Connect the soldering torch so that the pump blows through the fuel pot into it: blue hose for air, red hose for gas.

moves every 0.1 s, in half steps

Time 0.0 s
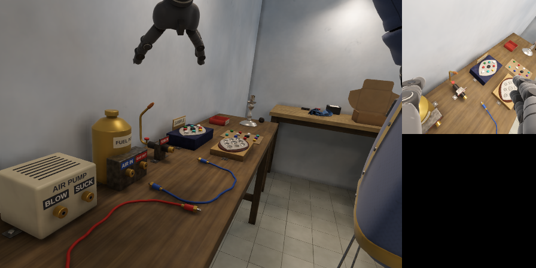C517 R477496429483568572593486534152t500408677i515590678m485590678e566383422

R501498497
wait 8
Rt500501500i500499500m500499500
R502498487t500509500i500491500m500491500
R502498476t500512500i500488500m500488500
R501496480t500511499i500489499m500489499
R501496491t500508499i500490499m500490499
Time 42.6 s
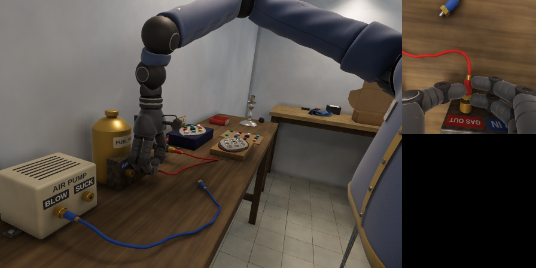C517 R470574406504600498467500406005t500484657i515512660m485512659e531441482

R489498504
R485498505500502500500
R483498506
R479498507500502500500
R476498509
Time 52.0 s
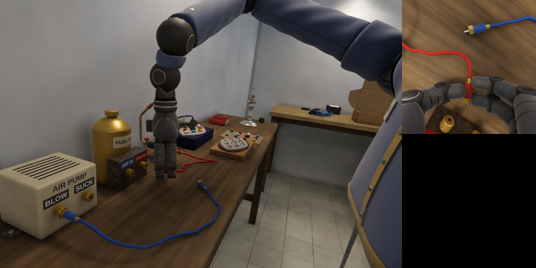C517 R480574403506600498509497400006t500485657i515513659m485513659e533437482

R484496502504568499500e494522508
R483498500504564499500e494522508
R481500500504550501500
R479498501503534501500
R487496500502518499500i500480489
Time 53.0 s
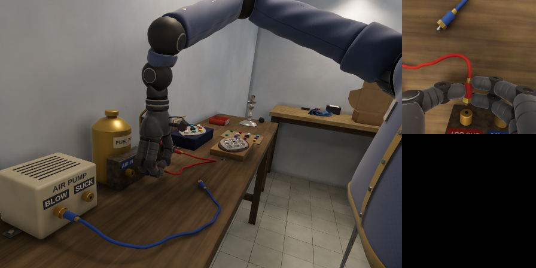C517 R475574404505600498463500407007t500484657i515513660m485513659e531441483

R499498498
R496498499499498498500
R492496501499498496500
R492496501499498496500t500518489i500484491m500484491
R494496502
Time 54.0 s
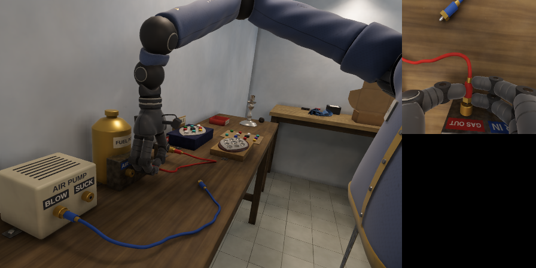C517 R471574406507600497466500406007t500484658i515513660m485513660e530442483

R479498507500498500500t500522486i500481489m500481490
R476498509500498500500t500524484i500479488m500479488
R472498510
Ri500479487e496500495
hold
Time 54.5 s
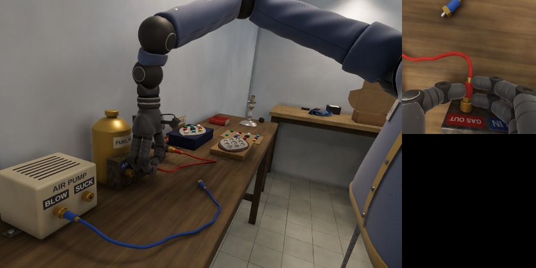C517 R470574406507600498468500405006t500485658i515514660m485513660e530442482

hold
hold
R486498503
R492498501
R497498499
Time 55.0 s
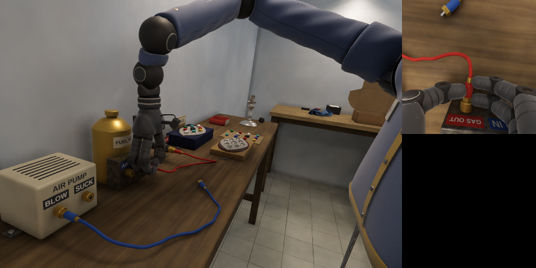C517 R470574406506600498468500405006t500485657i515514660m485513660e530442482

R499498498
R499498498
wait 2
Rt500521486i500481488m500481489
R497498499t500510493i500491494m500492495
Rt500497500i500504499m500504500
R499494498t500496501i500504500m500505500
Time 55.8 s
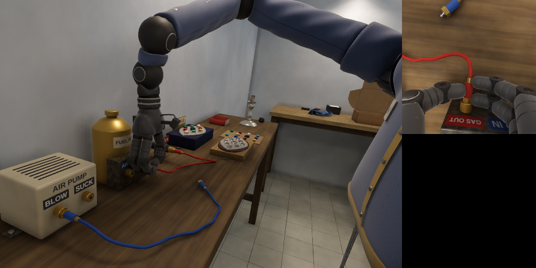C517 R470574406507600497467500406008t500484658i515514660m485514659e530442482

R509472495501504502500t500489502i500511500m500512501
R521448493500506506500t500489502i500510501m500512501e527466511
R533446492502510523500t500493500i500507500m500507500e544466529
R542460492503516539500t500499499i500502500m500501500e555476548
R547474494501520551500e557490554
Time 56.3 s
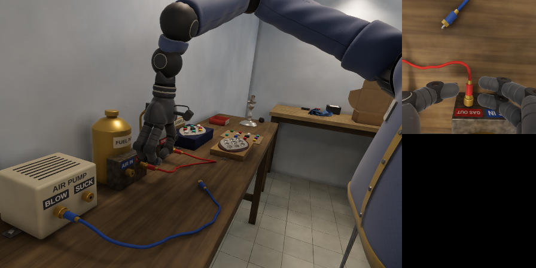C517 R475565405495600499462497408030t500473659i515525660m485526660e539435488

R550480493499524556500i500499500e552494549
R563486492492532550500e542500540
R573490491486538537500e529498528
R576494492483540511500e520494514
R570498494483540483500
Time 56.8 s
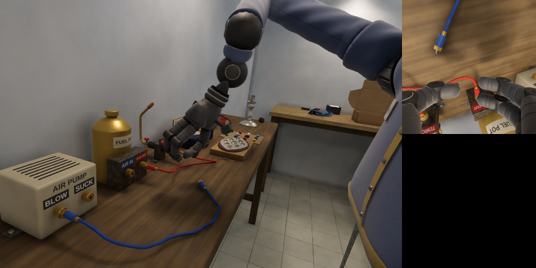C517 R490561404456590501443473422028t500474658i515524660m485524660e548432496

R562506495487540462500
R554514496489536453500
R545528495491534452500
R535540496495530455500e473532495
R520548497497524467500e468538492
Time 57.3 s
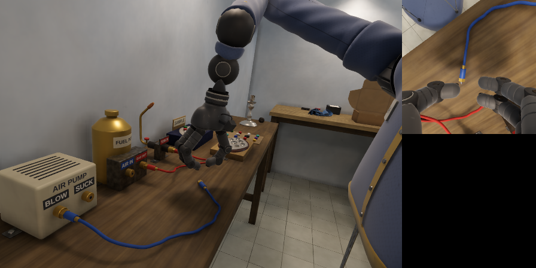C517 R505566403488599500414490449028t500474658i515524660m485524660e545434494

R508546497498516482500e475536496
R503528497499508492500e485526501
hold
hold
R501498497
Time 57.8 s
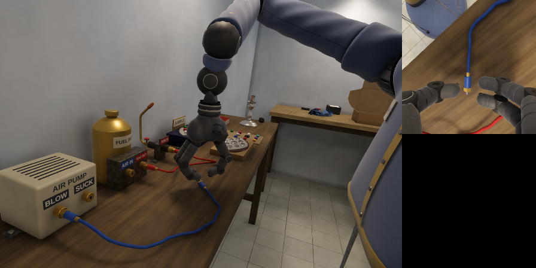C517 R507574403500600499409500458028t500474658i515524660m485524660e542439493

R501502497
R502520499500498500500
R504538499
R502542499500498500500
R501534497
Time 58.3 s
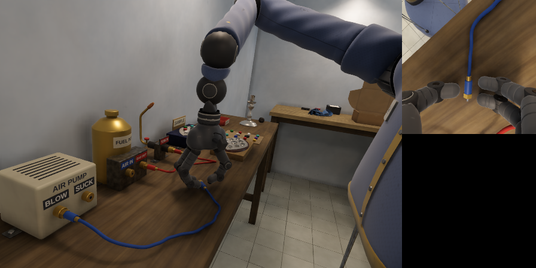C517 R507581403501600499410500457028t500474658i515524660m485524660e539444494

R501518497
hold
hold
Rt500504500i500496500m500496500
Ri500495500
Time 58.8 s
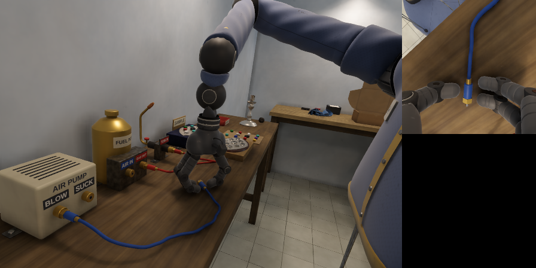C517 R507583403500600499410500457026t500475658i515523660m485524660e538446494

Rt500504500i500495500m500495500
R501500497t500503500i500495500m500496500
Rt500503500i500495500m500496500
Rt500503500i500495500m500496500
Rt500503500i500495500m500496500
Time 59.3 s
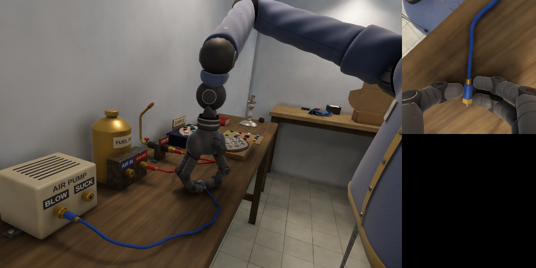C517 R507583403500600499410500457014t500480658i515515660m485517659e538446494

Rt500504500i500496500m500496500
Rt500499500i500495500m500496500
Rt500504498i500497499m500498499
Rt500513492i500490494m500490495
Rt500522485i500484489m500484490
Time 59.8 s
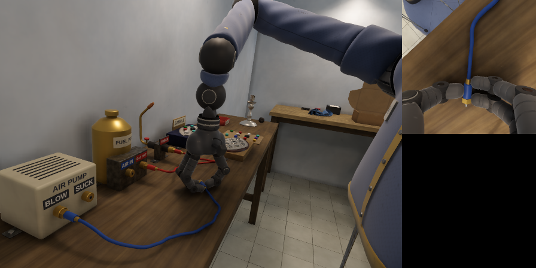C517 R507583403501600499410500457008t500482658i515512659m485514659e538446494

Rt500524484i500480488m500480489
hold
hold
Rt500523485i500480488
Rm500480489
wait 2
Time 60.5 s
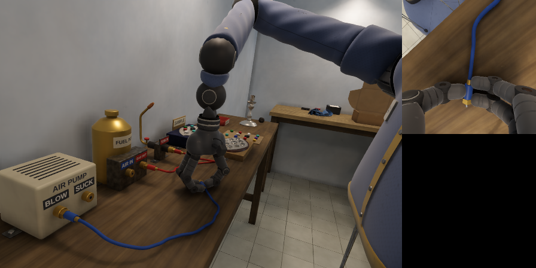C517 R507583403500600499410500457005t500485657i515511659m485513659e538446494

R499470498501496502500e513478502
R499442496501492504500e524456502
R493424492501484515500e536446506
R486426484501476527500e538452510
R472440476504472541500e525462504
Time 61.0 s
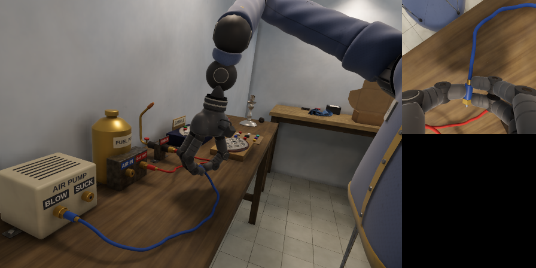C517 R504568401486599499417488445005t500485657i515511659m485513659e544436494

R462458471507468549500e506480494
R450476462508464546500e488494485
R440488458510462539500e474512482
R431498457511460519500e470520481
R426506459514460497500e467520480
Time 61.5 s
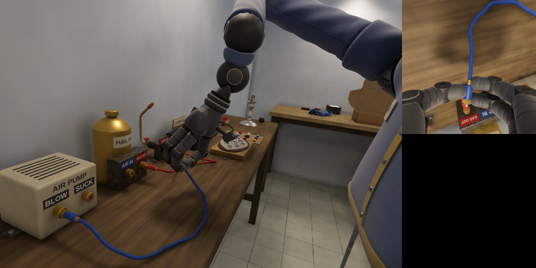C517 R488564392459591497447473420005t500485657i515511659m485513659e540434488

R429512468511464473500e466516472
R439516477508470452500
R447520487506476445500
R451526494505480447500
R458530502503484461500
